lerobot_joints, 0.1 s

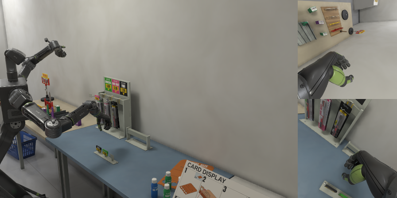R joints 44 55 -39 101 62 -66 14, 533 -276 168, 0 7 -100, 95 32 2, 20, tips 15 29 124, 21 64 125, 4 64 125, -12 65 122, -28 67 109. L joints 135 62 -96 96 40 -115 -151, 458 532 647, 71 69 15, 30 -48 83, 28, tips 15 -25 124, 21 -68 125, 4 -68 125, -13 -69 121, -27 -70 110. Torso joints 445. Base. Camera -7 -2064 863, 43 86 -26, 89 -45 -1
{"right_j1.pos": 44.2, "right_j2.pos": 55.0, "right_j3.pos": -38.9, "right_j4.pos": 100.9, "right_j5.pos": 62.0, "right_j6.pos": -66.3, "right_j7.pos": 14.4, "right_grip.pos": 21, "right_thumb_x.pos": 14.8, "right_thumb_y.pos": 29.1, "right_thumb_z.pos": 124.5, "right_index_x.pos": 20.6, "right_index_y.pos": 64.0, "right_index_z.pos": 125.3, "right_middle_x.pos": 4.2, "right_middle_y.pos": 63.8, "right_middle_z.pos": 125.4, "right_ring_x.pos": -12.3, "right_ring_y.pos": 64.6, "right_ring_z.pos": 121.6, "right_little_x.pos": -27.5, "right_little_y.pos": 66.9, "right_little_z.pos": 108.7, "left_j1.pos": 135.0, "left_j2.pos": 61.6, "left_j3.pos": -95.5, "left_j4.pos": 96.2, "left_j5.pos": 39.6, "left_j6.pos": -114.7, "left_j7.pos": -150.7, "left_grip.pos": 29, "left_thumb_x.pos": 15.3, "left_thumb_y.pos": -24.9, "left_thumb_z.pos": 124.5, "left_index_x.pos": 21.3, "left_index_y.pos": -68.2, "left_index_z.pos": 125.2, "left_middle_x.pos": 3.7, "left_middle_y.pos": -68.2, "left_middle_z.pos": 125.3, "left_ring_x.pos": -12.7, "left_ring_y.pos": -68.6, "left_ring_z.pos": 121.2, "left_little_x.pos": -27.1, "left_little_y.pos": -70.4, "left_little_z.pos": 109.6, "t1.pos": 444.6, "forward.pos": 0.0, "left.pos": 0.0, "turn_left.pos": 0.0}

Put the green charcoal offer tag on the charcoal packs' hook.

{"right_j1.pos": 37.4, "right_j2.pos": 59.6, "right_j3.pos": -37.9, "right_j4.pos": 98.7, "right_j5.pos": 62.6, "right_j6.pos": -59.4, "right_j7.pos": 11.1, "right_grip.pos": 20, "right_thumb_x.pos": 14.8, "right_thumb_y.pos": 28.5, "right_thumb_z.pos": 124.5, "right_index_x.pos": 20.6, "right_index_y.pos": 63.9, "right_index_z.pos": 125.3, "right_middle_x.pos": 4.2, "right_middle_y.pos": 64.4, "right_middle_z.pos": 125.0, "right_ring_x.pos": -12.2, "right_ring_y.pos": 63.7, "right_ring_z.pos": 121.7, "right_little_x.pos": -28.0, "right_little_y.pos": 66.6, "right_little_z.pos": 109.1, "left_j1.pos": 135.0, "left_j2.pos": 61.5, "left_j3.pos": -95.5, "left_j4.pos": 96.2, "left_j5.pos": 39.6, "left_j6.pos": -114.8, "left_j7.pos": -150.7, "left_grip.pos": 29, "left_thumb_x.pos": 15.3, "left_thumb_y.pos": -25.0, "left_thumb_z.pos": 124.5, "left_index_x.pos": 20.8, "left_index_y.pos": -68.8, "left_index_z.pos": 125.3, "left_middle_x.pos": 3.7, "left_middle_y.pos": -68.3, "left_middle_z.pos": 125.3, "left_ring_x.pos": -12.6, "left_ring_y.pos": -68.7, "left_ring_z.pos": 121.2, "left_little_x.pos": -27.1, "left_little_y.pos": -70.5, "left_little_z.pos": 109.7, "t1.pos": 444.6, "forward.pos": 0.1, "left.pos": 0.1, "turn_left.pos": 0.0}
